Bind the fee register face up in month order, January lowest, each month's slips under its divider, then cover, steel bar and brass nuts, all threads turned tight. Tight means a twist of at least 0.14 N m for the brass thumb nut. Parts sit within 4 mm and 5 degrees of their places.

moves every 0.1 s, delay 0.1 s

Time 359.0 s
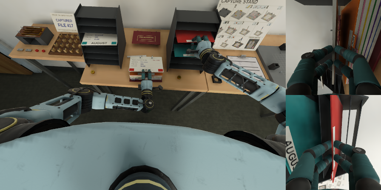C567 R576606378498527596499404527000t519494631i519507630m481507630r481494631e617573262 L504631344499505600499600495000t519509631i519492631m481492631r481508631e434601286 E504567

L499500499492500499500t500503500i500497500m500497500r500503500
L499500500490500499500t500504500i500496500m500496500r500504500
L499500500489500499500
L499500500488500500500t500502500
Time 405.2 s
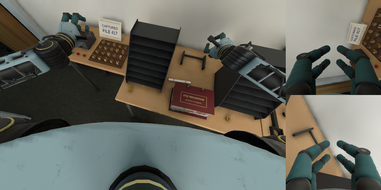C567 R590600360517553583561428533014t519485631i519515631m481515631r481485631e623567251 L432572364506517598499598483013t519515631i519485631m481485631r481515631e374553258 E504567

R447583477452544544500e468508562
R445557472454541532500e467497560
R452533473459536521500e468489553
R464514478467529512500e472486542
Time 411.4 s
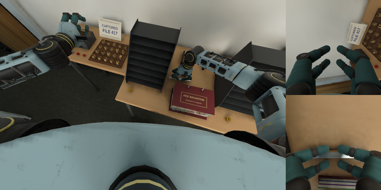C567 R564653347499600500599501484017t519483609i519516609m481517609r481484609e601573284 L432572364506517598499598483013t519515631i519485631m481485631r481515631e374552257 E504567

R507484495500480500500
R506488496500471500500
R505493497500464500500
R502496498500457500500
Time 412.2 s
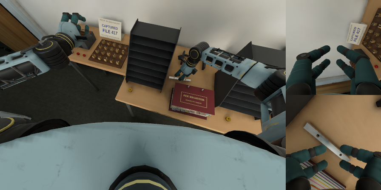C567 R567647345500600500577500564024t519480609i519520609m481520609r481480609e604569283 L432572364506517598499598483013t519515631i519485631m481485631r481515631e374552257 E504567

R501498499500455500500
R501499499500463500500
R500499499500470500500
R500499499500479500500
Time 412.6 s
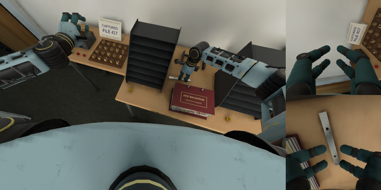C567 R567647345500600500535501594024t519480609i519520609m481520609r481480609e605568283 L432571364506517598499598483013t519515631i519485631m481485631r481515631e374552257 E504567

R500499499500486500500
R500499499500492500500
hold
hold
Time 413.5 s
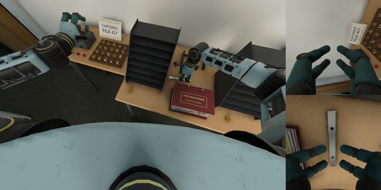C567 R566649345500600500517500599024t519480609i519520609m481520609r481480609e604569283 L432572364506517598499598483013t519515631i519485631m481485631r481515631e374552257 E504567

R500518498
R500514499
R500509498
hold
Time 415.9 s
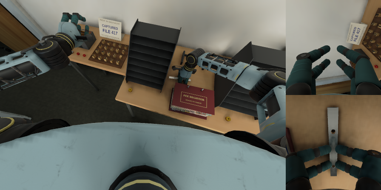C567 R567656345500600500517500599006t519489608i519511608m481511608r481489608e603571284 L432572364506517598499598483013t519515631i519485631m481485631r481515631e374553257 E504567

R502481498t500506496i500491494m500491494r500509494
R504470495i500490493m500490493r500509493
R511459488500502500500
R518452478500504500500t500507495i500489491m500489491r500510492
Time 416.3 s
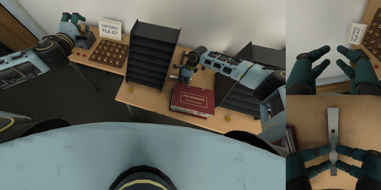C567 R567651344500600500517500599006t519489608i519511609m481511609r481489608e605569282 L432572364506517598499598483013t519515631i519485631m481485631r481515631e374552257 E504567

R521450465500505500500
R520454455500505500500t500508494i500488490m500488490r500512491
R519461450499505500500
R517469452
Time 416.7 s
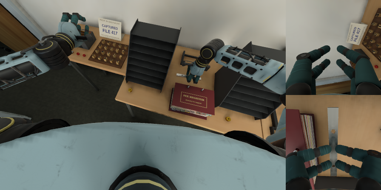C567 R573634334500600502522498598006t519489608i519511609m481511609r481489608e616562272 L432572364506517598499599483013t519515631i519485631m481485631r481515631e374552257 E504567

R514481462
R509492473499501501500
R505498485
R502500493499501500500
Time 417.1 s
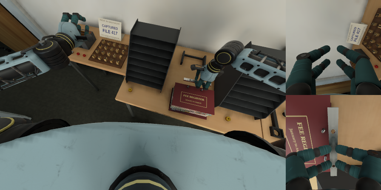C567 R578626321500600502525498597006t519489608i519511609m481511609r481489608e623557260 L432572364506517598499599483013t519515631i519485631m481485631r481515631e374553257 E504567

hold
hold
hold
R499501494
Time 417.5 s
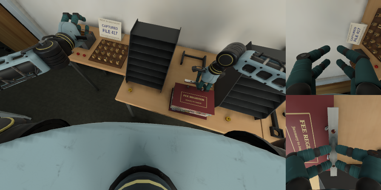C567 R579627319500600501526499597006t519489608i519511609m481511609r481489608e623557258 L432572364506517598499598483013t519515631i519485631m481485631r481515631e374553257 E504567

R498504490i500487489m500487489r500512490
R497506489
R497507491
R498508494
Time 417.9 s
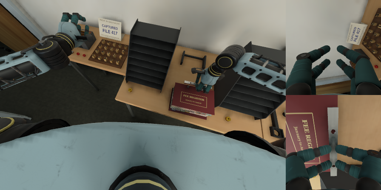C567 R578628317500600501526499597006t519489608i519511609m481511609r481489608e624557257 L432572364506517598499598483013t519515631i519485631m481485631r481515631e374553257 E504567

R499508496
R500509498e499499503
R500510499
R500511499
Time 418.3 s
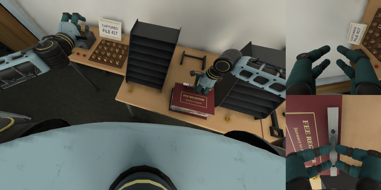C567 R578631316500600500526500597006t519489608i519511609m481511609r481489608e624557257 L432572364506517598499598483013t519515631i519485631m481485631r481515631e374553257 E504567

R500511499
R500508499
hold
hold
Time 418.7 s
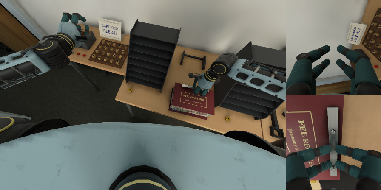C567 R578635316500600500526500597006t519489608i519511609m481511609r481489608e623558258 L432572364506517598499598483013t519515631i519485631m481485631r481515631e374553257 E504567

hold
Rt500506496i500490492m500490492r500509493
Rt500502499i500496498m500496498r500503498
Rt500499500i500501500m500501500r500499500
Rt500497500i500504500m500504500r500497500
Rt500494500i500506500m500506500r500494500
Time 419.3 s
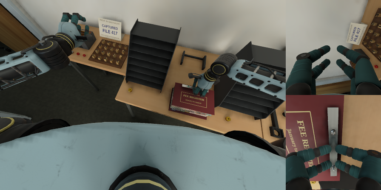C567 R578635316500600501526499597006t519489608i519511609m481511609r481489608e623558258 L432572364506517598499598483013t519515631i519485631m481485631r481515631e374553257 E504567

Rt500488500i500513500m500512500r500487500
Rt500489501r500489501
hold
Ri500503500m500504500
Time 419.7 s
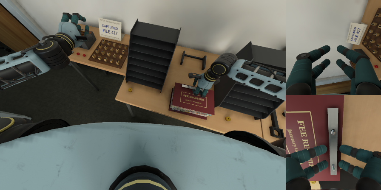C567 R578635316500600501526499597026t519479609i519521609m481520609r481479609e623558258 L432572364506517598499598483013t519515631i519485631m481485631r481515631e374553257 E504567

hold
R500499499
R502494498500499500500
R506488494500496500500
R516482485500487500500
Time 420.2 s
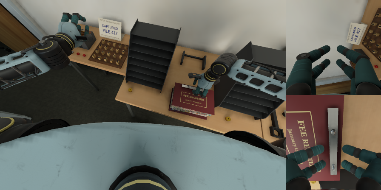C567 R578635316500600501526499597032t519476609i519524609m481524609r481476609e623558258 L432572364506517598499598483013t519515631i519485631m481485631r481515631e374553257 E504567

R528480475500478500500t500498502i500502502m500502502r500497502
R539484464500468500500
R545491456499460500500t500498501r500498501
R545500452499449500500
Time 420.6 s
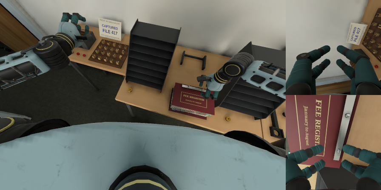C567 R586629309500600501504499600035t519474611i519525610m481525610r481475610e627553246 L432572364506517598499598483013t519515631i519485631m481485631r481515631e374552257 E504567

R542507450499442499500
R540514450499439499500
R540519451499441499500e492483455
R543523453499449500500
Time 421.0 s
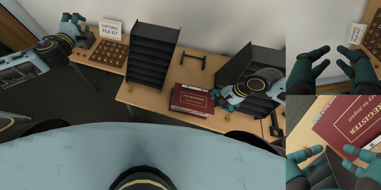C567 R601630293499600501443499582036t519474611i519526611m481526611r481474611e627546226 L432572364506517598499599483013t519515631i519485631m481485631r481515631e374553258 E504567

R545526456500459500500
R543528461500470499500
R538529468500479499500
R528525477500488499500
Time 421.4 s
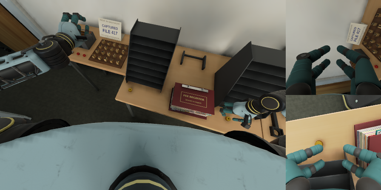C567 R616639278499600500409499541036t519474611i519526611m481526611r481474611e624540215 L432572364506517598499599483013t519515631i519485631m481485631r481515631e374553258 E504567

R518519485500494499500
R508511493
hold
hold
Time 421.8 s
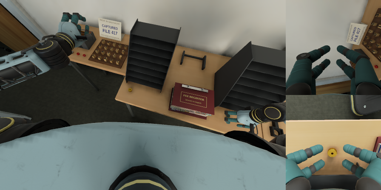C567 R623647271499600500405499531036t519474611i519526611m481526611r481474611e623540215 L432572364506517598499598483013t519515631i519485631m481485631r481515631e374553258 E504567

hold
hold
hold
R500502499502500499500
R500504499504500498500
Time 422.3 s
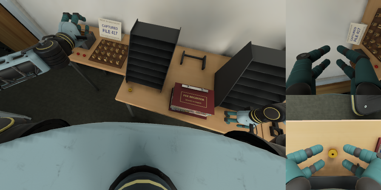C567 R624647271500600500405500531036t519474611i519526611m481526611r481474611e624540215 L432572364506517598499598483013t519515631i519485631m481485631r481515631e374553258 E504567

R500508498508500497500
R500511499511500496500
R500514500509500497500
R500515502506500499500
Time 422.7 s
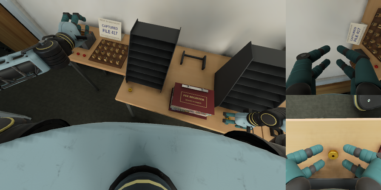C567 R624650272503599510405500531036t519474611i519526611m481526611r481474611e623540214 L432572364506517598499598483013t519515631i519485631m481485631r481515631e374553258 E504567

R500514502
R500512501
R500507500
hold
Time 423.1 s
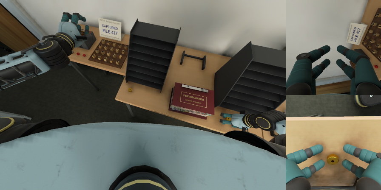C567 R624655272504599513405499531036t519474611i519526611m481526611r481474611e624541216 L432572364506517598499598483013t519515631i519485631m481485631r481515631e374553258 E504567

hold
Rt500504498i500496498m500496498r500504498
R500500499t500501500i500499500m500499500r500501500
Rt500504498i500494497m500494497r500506497
Rt500504499i500494499m500496499r500504499
Rt500504499m500494499r500506499
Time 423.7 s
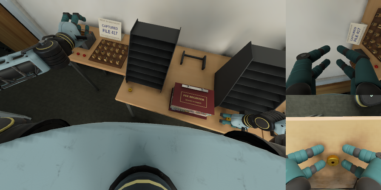C567 R624656272504599513405500531032t519476610i519524610m481524610r481476610e624542217 L432572364506517598499598483013t519515631i519485631m481485631r481515631e374553258 E504567

Rt500505500i500495500m500495500r500505500
Rt500501500i500499500m500499500r500501500
Rt500504498i500494497m500495497r500505497
Rt500501499i500497498m500497498r500503498
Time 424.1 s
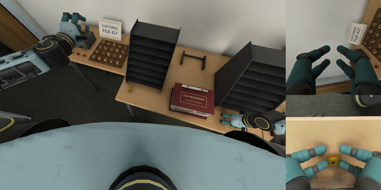C567 R624656272504599513405500531021t519481609i519518609m481519609r481481609e624542217 L432572364506517598499598483013t519515631i519485631m481485631r481515631e374553258 E504567

Rt500503499i500496498m500496498r500504498
Rm500497499r500503499
Ri500498500r500503499
Rt500501500m500497499r500503499
hold
Rt500499501i500503502m500500502r500500502
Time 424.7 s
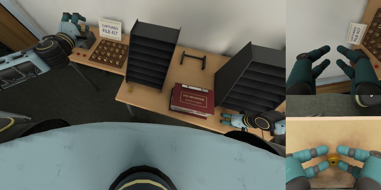C567 R624655272504599513405500531013t519484608i519513607m481516607r481483607e625542217 L432572364506517598499598483013t519515631i519485631m481485631r481515631e374553258 E504567

Rm500501502
R499501498m500501503
R498501495t500500501i500502501r500500502e499502496
R497501492
R497501489
